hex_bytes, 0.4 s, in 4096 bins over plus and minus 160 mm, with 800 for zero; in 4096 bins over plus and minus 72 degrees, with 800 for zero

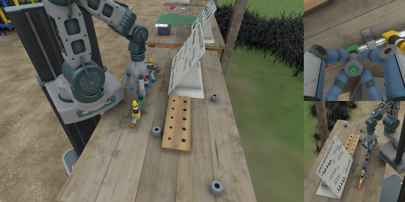R -63 487 655, 0 100 0, -97 0 -23, 39, tips 0 -29 157, 29 0 157, 0 29 157, -29 0 158. Base. Camera 588, -1 65 76, 100 2 0

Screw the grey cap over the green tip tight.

8007FD7FE7FD7FF7B4C428008158017E68008008007DE7FF821800800800800800
